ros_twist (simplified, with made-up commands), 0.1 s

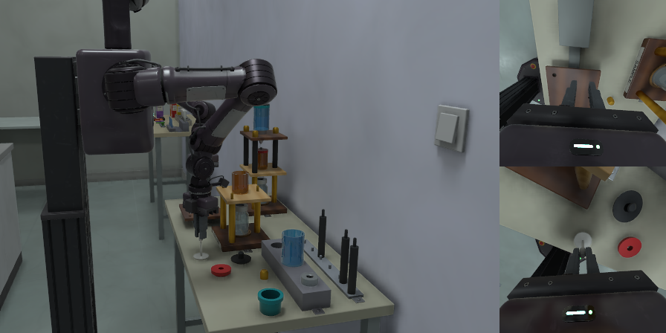R 264 -57 78, 0 0 -100, 51 -86 0, 11. L 342 347 112, 1 0 -100, 100 1 1, 22. Base. Camera 56 -1367 602, 26 94 -23, 97 -26 1

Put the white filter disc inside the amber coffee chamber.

right_twist: {linear: {x: -0.001, y: 0.005, z: 0.069}, angular: {x: 0.00, y: 0.00, z: 0.00}}
right_gripper: {position: 0.009}
left_twist: {linear: {x: 0.000, y: 0.000, z: 0.000}, angular: {x: 0.00, y: 0.00, z: 0.00}}
left_gripper: {position: 0.022}
cmd_vel: {linear: {x: 0.000, y: 0.000}, angular: {z: 0.00}}
